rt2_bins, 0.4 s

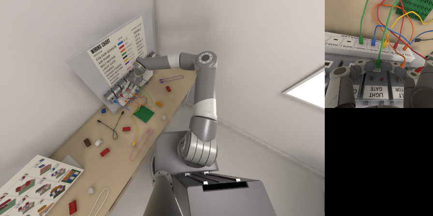R 639 356 186, 18 38 -91, -88 48 2, 11, tips 0 -20 158, 30 126 156, 0 14 160, -30 126 156. Base. Head -4 62. Camera 4 152 924, 47 -3 -88, -7 -100 0

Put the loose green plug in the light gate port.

0 130 131 128 124 123 128 255 128 128 128 128 128 128 128 128 128 128 128 128 128 128 128 128 128
